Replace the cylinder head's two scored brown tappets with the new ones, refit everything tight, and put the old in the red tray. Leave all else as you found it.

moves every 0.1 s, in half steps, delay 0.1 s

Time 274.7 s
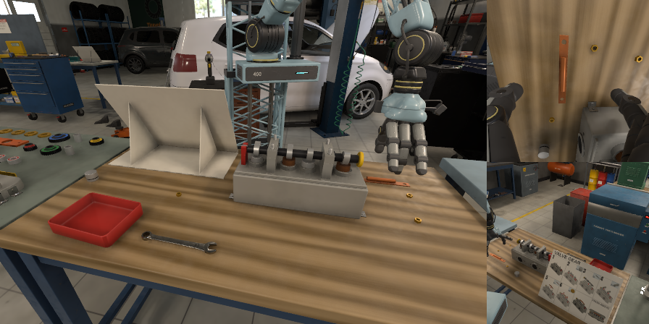C528 R603575400497600491479490403132t500421676i530624657m500576678r470625657e572415469

R484452493t500506500m500490500
R479454491503500500500t500506500m500489500
R471456488t500507500m500495500
R466460487503500500500t500508499m500495500
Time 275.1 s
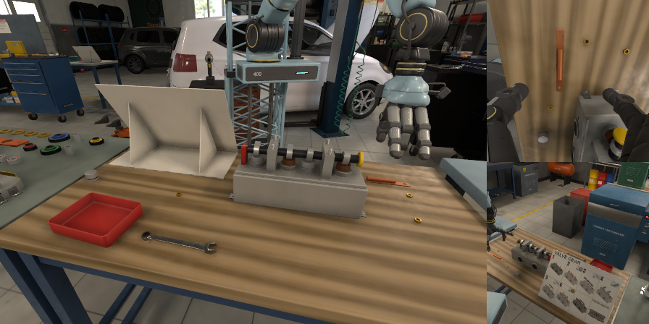C528 R599564399497600491479491403111t500428676i530624657m500563678r470625657e567409473

R461466486503500500500t500508499
R456470482503500500500t500499500m500494500r500499501
R449474480503500500500t500506501i500495504m500483500r500495505
R444476477504500499500t500499500i500501500m500500501r500501500
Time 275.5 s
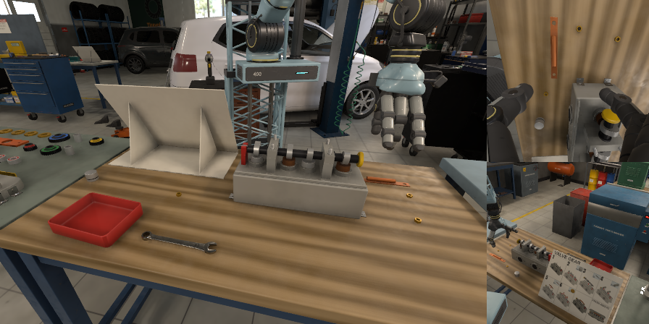C528 R591558396497600493479492403101t500434676i530624657m500558678r470624657e560405474

R437480475504500499500t500504500m500505500r500501499
R430484473504500499500t500503500m500507500
R415484468504500499500t500502499m500503499r500501499
R401484461504500499500t500501500r500503497
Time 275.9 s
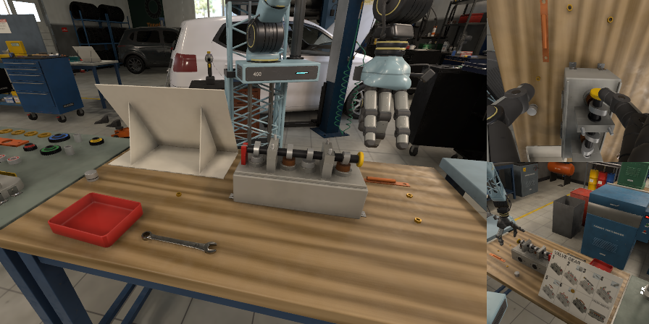C528 R578554391498600496479496402098t500437676i530624657m500558678r470622659e552404473

R391484456507500499500e434504475
R394486459507500499500m500501500
R415488468
R443492480503500500500
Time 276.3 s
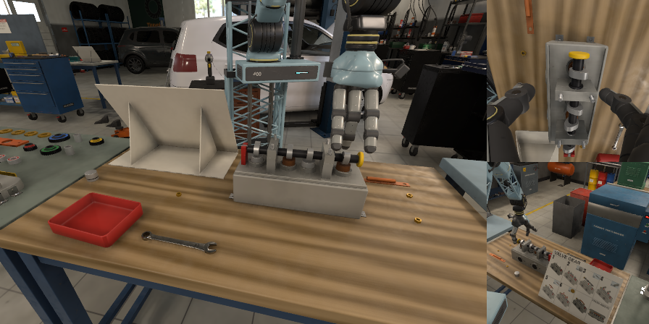C528 R556550383498600500479500402098t500438676i530625657m500559678r470622659e539404468

R475496490
R492498494
hold
hold
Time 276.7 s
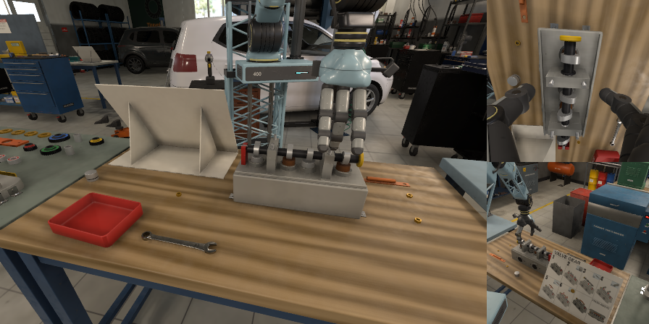C528 R551550380498600501479501402098t500438676i530625657m500559678r470622659e535405467

R498516501
R498532501
R500536500
R502528499
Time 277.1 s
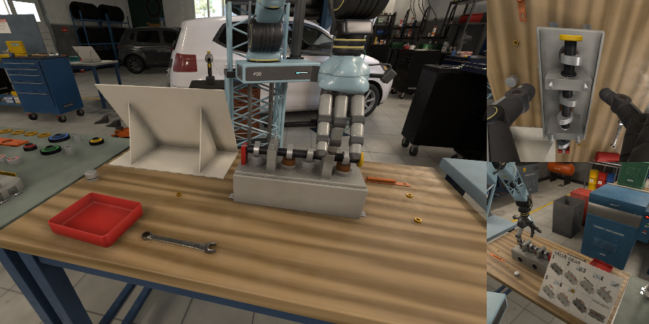C528 R551553381498600501479501402098t500438676i530625657m500559678r470622659e536406465

R500522500
R498522501
R500524500
R500522500
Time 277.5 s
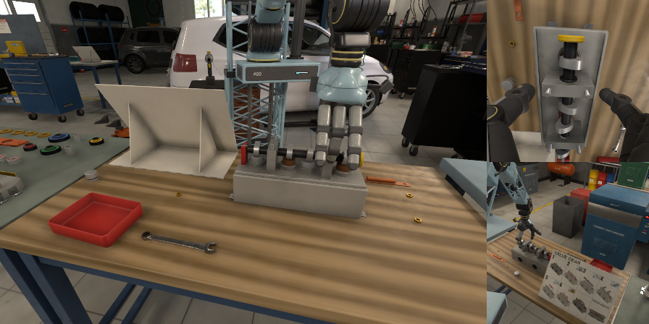C528 R551559381498600501479501402098t500438676i530625657m500559678r470622659e536409463

R500512500
hold
hold
hold
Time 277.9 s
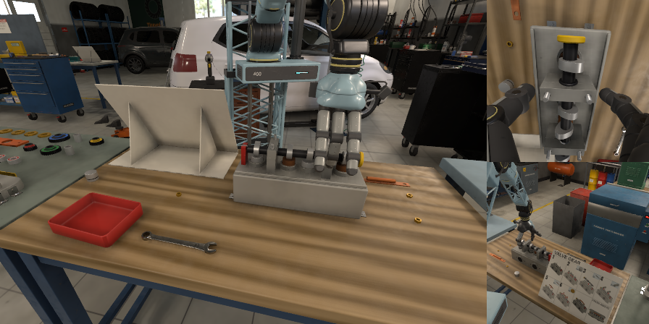C528 R551561381498600501479501402098t500438676i530625657m500559678r470622659e537410461

R500500500t500502500m500498500r500502498
Rt500505500m500495500
Rt500509500m500491500
Rt500511500m500489500r500503497
Rm500490500
Rt500506500m500495500
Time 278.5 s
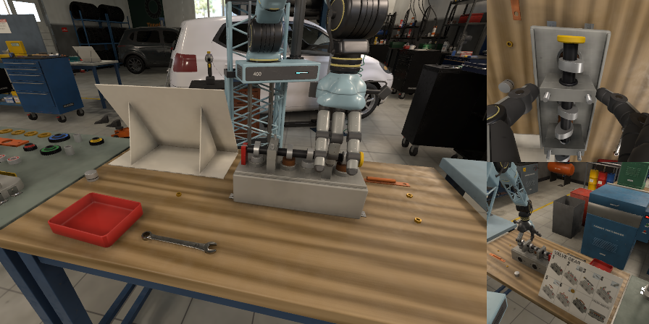C528 R551561381498600501479501402083t500445676i530625657m500551678r470621660e537410461

Rt500502500i500500501m500494500
Rt500511499i500494505m500481498r500501499
Rt500519497i500493506m500468493r500497502
Rt500523496i500490508m500465492r500494505
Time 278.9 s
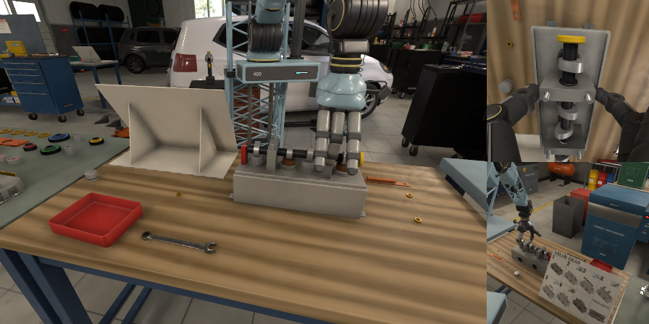C528 R551561381498600501479501402077t500447676i530624658m500548678r470620661e537410461

Rt500525496i500494505m500463491r500494505
R500492500i500496503r500495503
R500484500t500524496i500498501m500464491r500496503
R500478500t500523496i500498501r500496503
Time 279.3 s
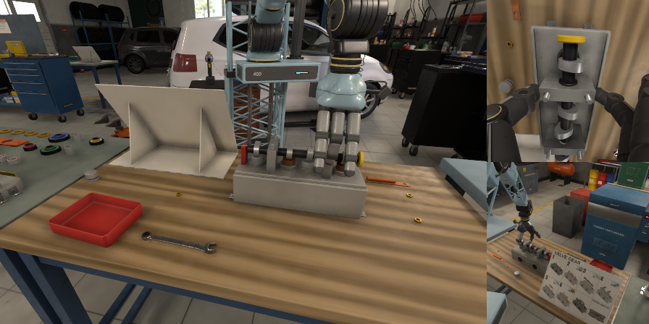C528 R551561381498600501479501402075t500449676i530611668m500547678r470611668e537410461

R500476500i500498501m500465492r500495503
R500478500i500495503r500498501
R500478500
R500478500t500522496i500495503m500466492r500498501
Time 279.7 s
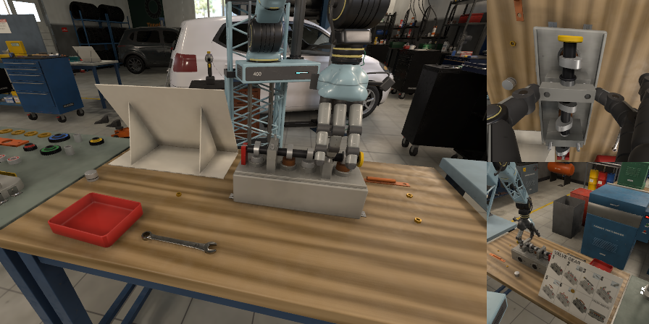C528 R551556380498600501479501402075t500449676i530607670m500547678r470606671e536408464

R500476500
R498474501t500522497i500497502r500496502
R498474501r500496502
R500482500r500496502
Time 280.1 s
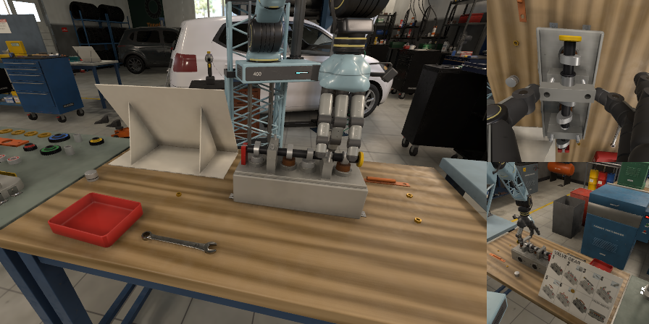C528 R551551381498600501479501402075t500449676i530603673m500547678r470604672e536406466

Ri500500499r500496502
Ri500501499
Rt500521497i500500499r500497501
R500498500i500496502m500467493
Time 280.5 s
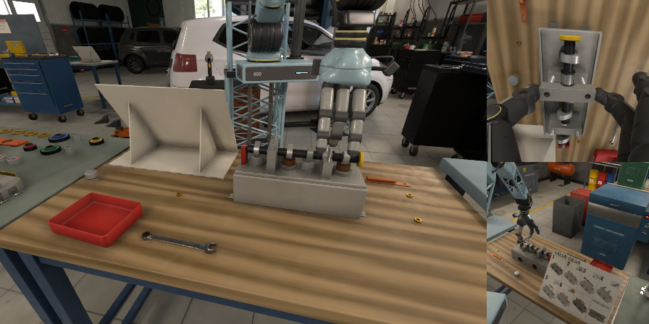C528 R551549380498600501479501402075t500449676i530601674m500547678r470599675e536405467

R504490499r500497501
R510484497i500495502r500497501
R523484490
R537492482
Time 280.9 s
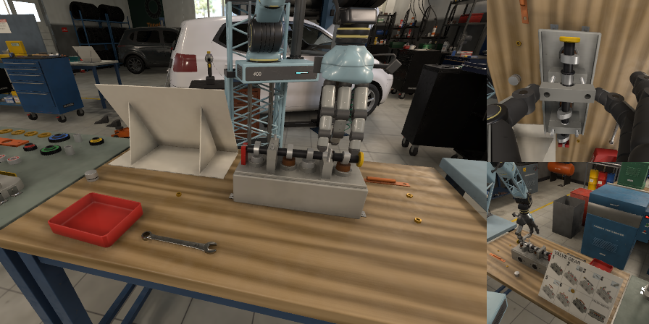C528 R552547380498600501479501402075t500449676i530597675m500547678r470596676e536404467

R557504472
R574514466
R584522462t500522497i500499500m500465492
R581526462t500524496m500464491
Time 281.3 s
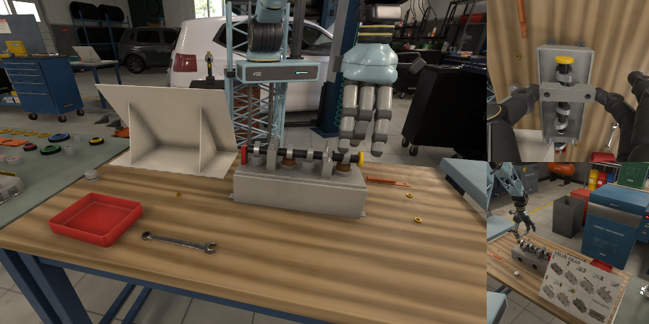C528 R563548375498600501479501402075t500449676i530595676m500547678r470595676e541408464

R571528466m500463491
R560528472
R551530477
R546534479499502498500
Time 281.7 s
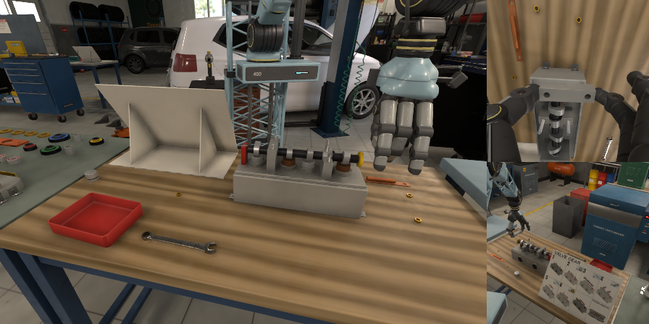C528 R578553368498600502479501402075t500449676i530594676m500547678r470595676e550417457

R538538480
R533544483
R528548487
R523552490
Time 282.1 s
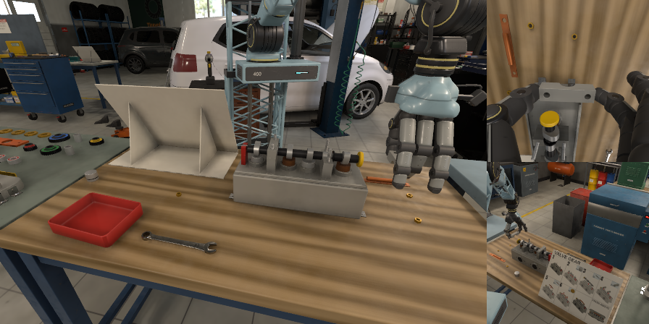C528 R586561364498600502478501402075t500449676i530594676m500547678r470595676e555425452

R515556493
R509560495
R504576499
R503588500
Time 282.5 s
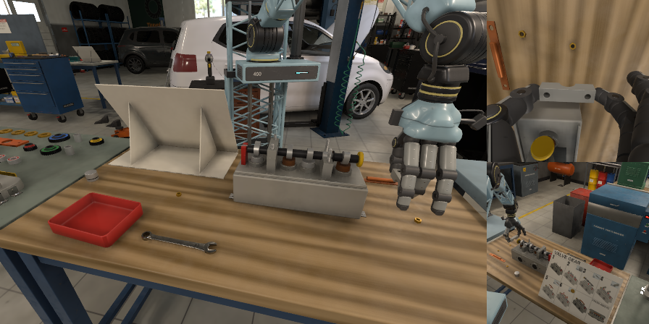C528 R590573362498600501478501402075t500449676i530594676m500547678r470595676e558433448

R500584500
R500566500
R500540500
R500522500
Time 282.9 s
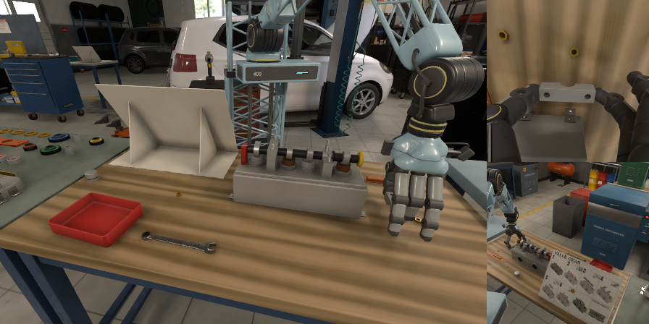C528 R590588362498600502478501402075t500449676i530594676m500547678r470595676e560443443

R500512500
R498508501
R500504500
R500502500
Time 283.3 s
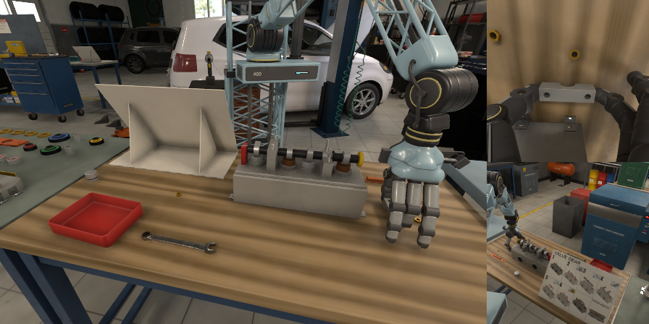C528 R590593362498600501478501402075t500449676i530594676m500547678r470595676e561445442

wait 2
Rt500512499m500481497
R500500500500498500500t500499500m500499500
Rm500501500
R498500501500500500500
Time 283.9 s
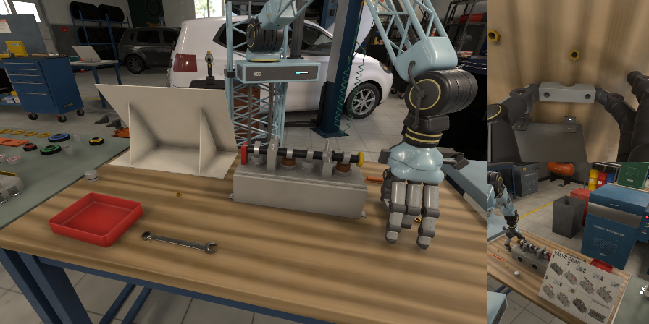C528 R590594362498600501479501402077t500448676i530594676m500548678r470595676e561446442

Rt500500501
Rt500498500i500502499m500501500r500502499
Rt500497500m500502500
R500496500t500497500
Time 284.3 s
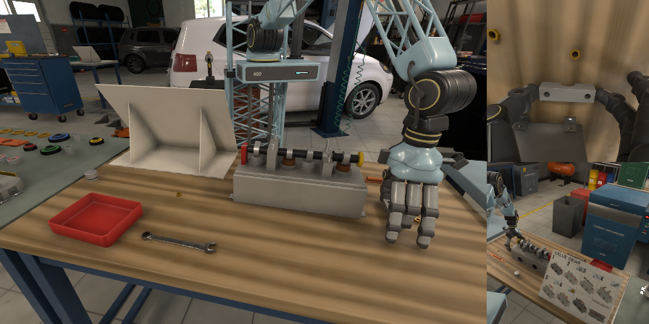C528 R590594362498600501479501402081t500446676i530595676m500550678r470595676e561446442

R500484500t500498500
R500470500t500496500i500510495m500503500r500510495
R500458500t500493500i500515492m500506500r500516491
R500452500t500492500i500521488m500508500r500516490e488470513
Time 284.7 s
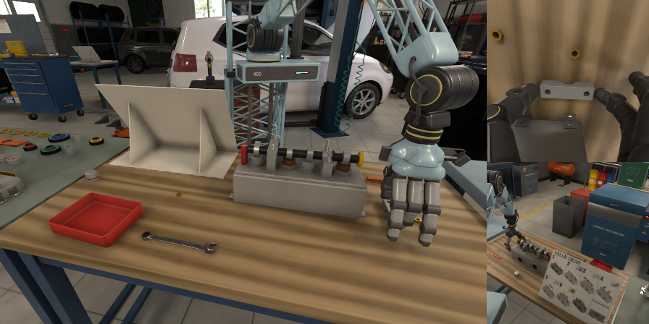C528 R590592362498600501479501402084t500444676i530596675m500551678r470597675e561444442

R500438500i500517488r500515490
R500426500i500512491r500511492
R498428501t500500499i500505495r500509493
R494438502t500501499i500503497r500506495
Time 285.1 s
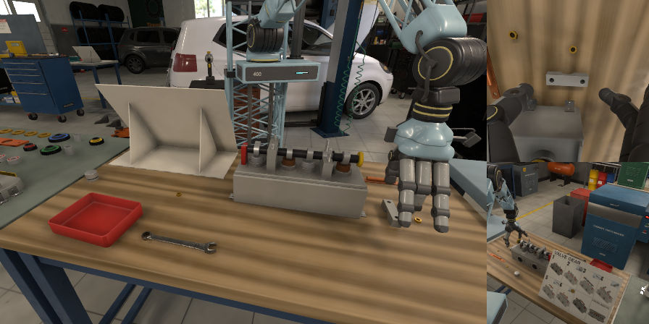C528 R590578362498600501479500402101t500435677i530619662m500559678r470618662e558436446

R490448503t500502499i500505496
R484452506t500502500i500506495
R478456508t500502500r500501499
R471458509i500504496r500501499
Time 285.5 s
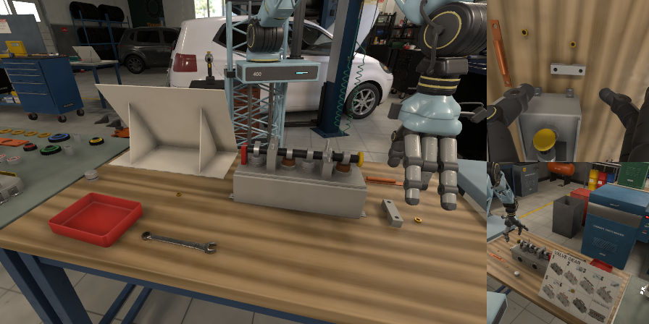C528 R588567363498600501479500402099t500437676i530621661m500559678r470624658e556429450

R465460512
R459462514
R452466518i500504496
R448468519
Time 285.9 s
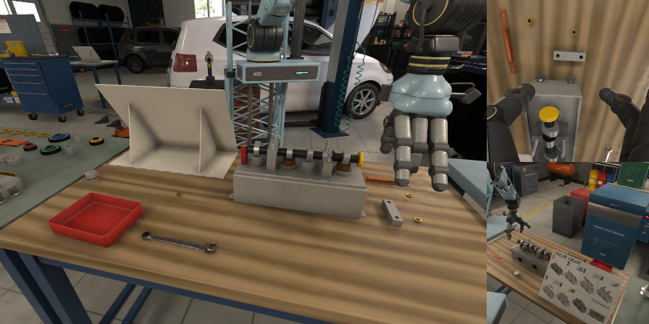C528 R582559365498600501478500402098t500438676i530622660m500559678r470624657e552422454

R440470522
R436472523
R427476526
R423478527
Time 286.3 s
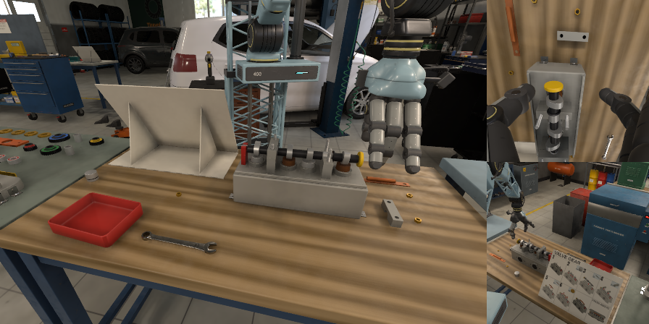C528 R569552370499600501479500402098t500438676i530622660m500559678r470624657e545414459

R413480530
R402480534
R391480538
R385480541
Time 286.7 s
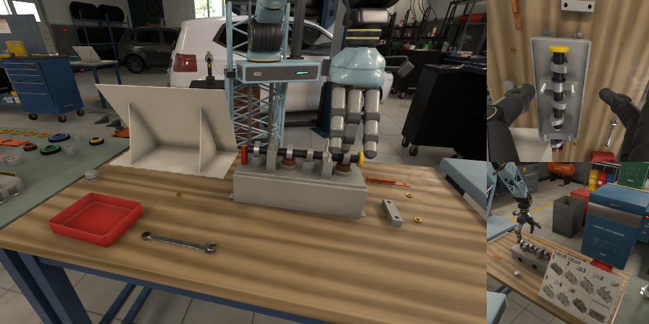C528 R552548376499600501479500402098t500438676i530622660m500559678r470624657e536407465

R394482539
R407488533
R424496528
R437504522
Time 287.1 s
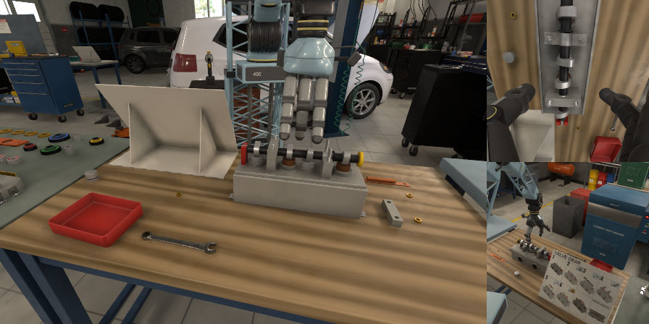C528 R530545383499600501479500402098t500438676i530622660m500559678r470624657e526400471

R452508515
R464516513
R478522508
R487524506498498501500
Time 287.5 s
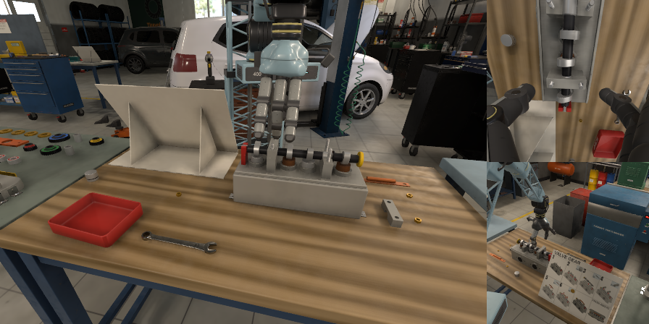C528 R520546387499600501479501402098t500438676i530622660m500559678r470624657e521399473

R496516501
hold
hold
hold
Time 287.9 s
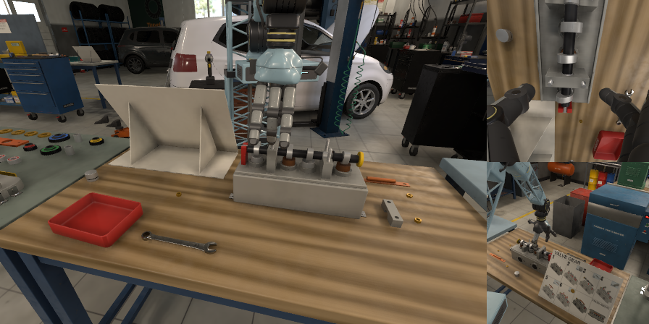C528 R518550388498600500479500402098t500438676i530622660m500559678r470624657e520400471

R500516500
R500530503500502500500
R501536502
R500528500
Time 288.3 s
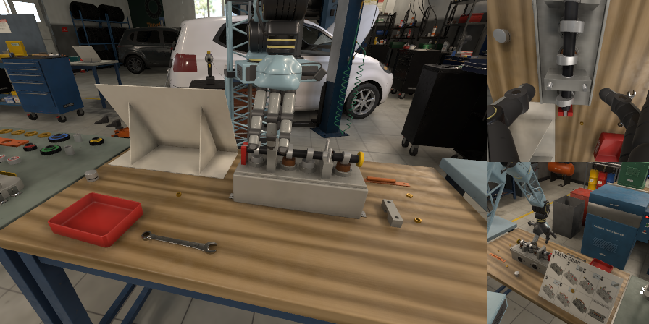C528 R518554388498600501479500402098t500438676i530622660m500559678r470624657e521401470

R500522500
R500522500
R500522500
R500520500
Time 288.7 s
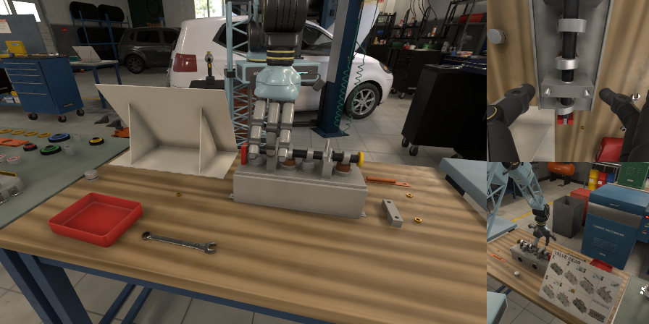C528 R518559388498600501479500402098t500438676i530622660m500559678r470624657e521404467

R500512500
hold
hold
hold
Rt500503500i500503497m500496500
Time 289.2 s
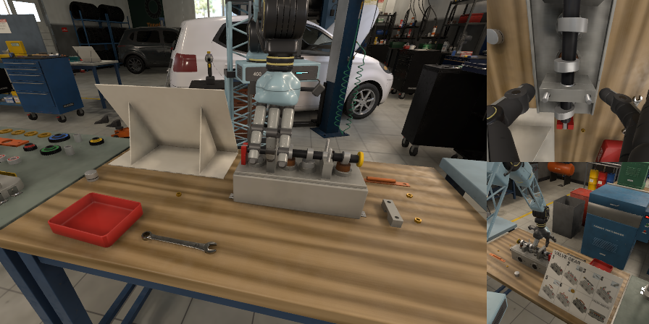C528 R518561388498600501479500402098t500438676i530622660m500559678r470624657e521405465

Rt500507500m500493500
Rt500510500m500490500
Rt500510500m500489500
Rt500508500m500495500
Rt500499500m500499500
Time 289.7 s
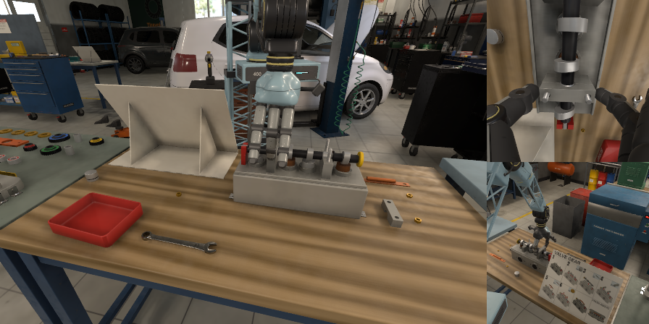C528 R518561388498600500479500402083t500445676i530621660m500551678r470624657e521405465

Rt500506500i500502498m500487499r500497503
Rt500515498i500499501m500473495r500494505
Rt500524497i500495504m500464492r500493506
Ri500493506m500466492r500492506
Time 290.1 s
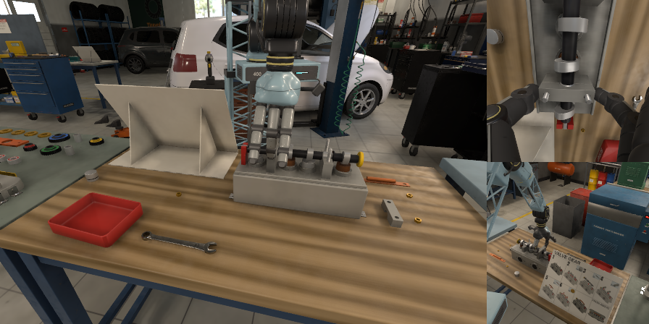C528 R518561388498600501479500402077t500447676i530620661m500547678r470622659e521405465

R498496501t500526496i500492506m500464491r500492506
R500488500t500525496i500493505m500465492r500492506
R500480500t500524496r500492505
R500478500i500499501m500466492r500492505
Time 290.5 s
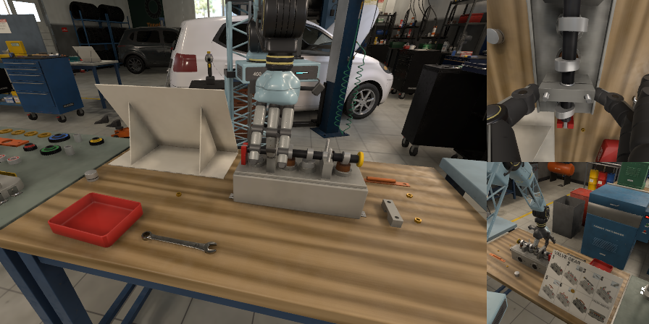C528 R518560388498600501479500402075t500448676i530611668m500547678r470614666e521405466

R500478500r500492505
R500478500t500523497m500467493r500492505
R501476502r500491504
R501478502
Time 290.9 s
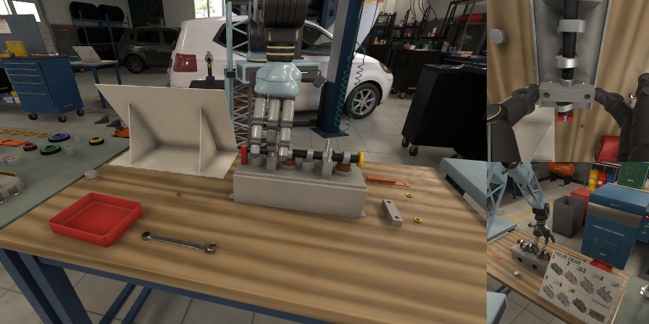C528 R518556388498600500479500402075t500448676i530608670m500547678r470603673e521403468

R500476500t500522497r500495502
R500474500503500500500
R498478501
R498488501
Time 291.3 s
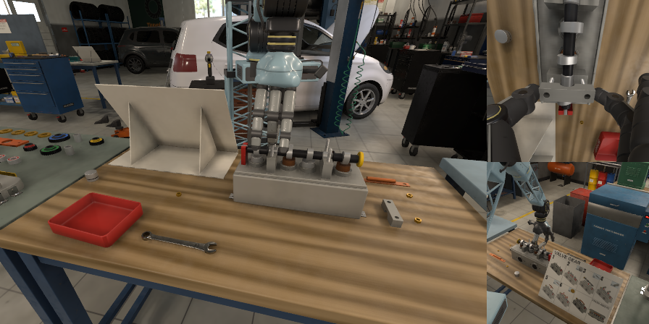C528 R518551388498600501479500402075t500448676i530608670m500547678r470595676e521401471

hold
hold
hold
R499492498500502500500
R496484495500506500500
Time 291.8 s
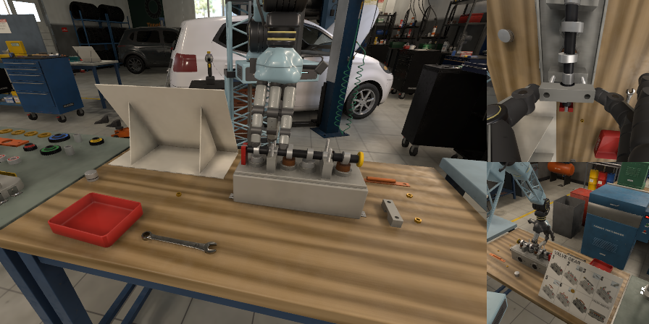C528 R518549388498600502479501402075t500448676i530608670m500547678r470595676e521400472

R489480491500516500500e494496505
R483484486500524500500
R472492479500536500500
R467498473500546500500
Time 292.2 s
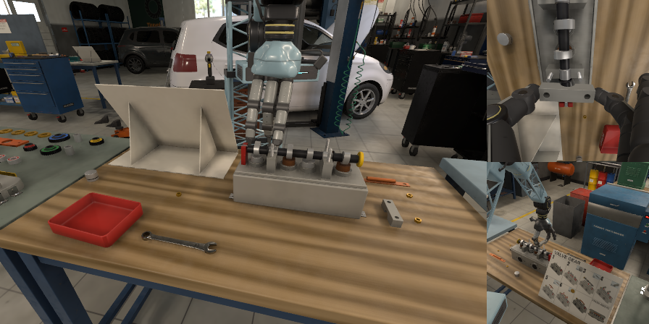C528 R516546386498600502469501405075t500448676i530608670m500547678r470595676e520400472

R459502467500558500500
R452508462500566500500
R446510459499572498500
R446510459500572500500
